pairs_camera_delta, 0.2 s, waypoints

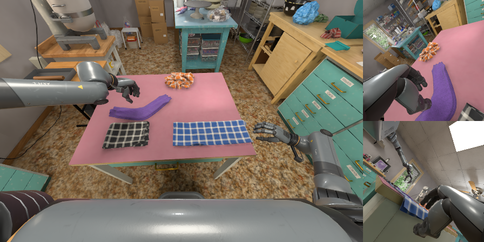R 419 74 665, -73 7 68, -54 -68 -50, 50, tips 16 14 124, 27 80 125, 6 80 125, -16 80 121. L -245 -119 616, 1 57 82, -33 78 -53, 30, tips 16 -24 124, 26 -70 125, 6 -70 124, -15 -70 121. Base. Head 0 54. Camera 696, 0 -58 -81

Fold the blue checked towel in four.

R: position x=-9 y=-8 z=+7 rotation rx=-0.2 ry=+0.4 rz=-0.2 grip=+5 thumb thumb_x=+0 thumb_y=-2 thumb_z=+0 index index_x=+0 index_y=+2 index_z=+0 middle middle_x=+0 middle_y=+3 middle_z=+0 ring ring_x=+0 ring_y=+3 ring_z=+0 | L: position x=+0 y=+0 z=+0 rotation rx=-0.1 ry=-0.2 rz=-0.1 grip=-1 thumb thumb_x=+0 thumb_y=+0 thumb_z=+0 index index_x=+0 index_y=+1 index_z=-1 middle middle_x=+0 middle_y=+0 middle_z=+0 ring ring_x=+0 ring_y=+1 ring_z=+0 | base forward=+0 left=+0 turn_left=+0.0 | head pan=+0.0 tilt=-0.1
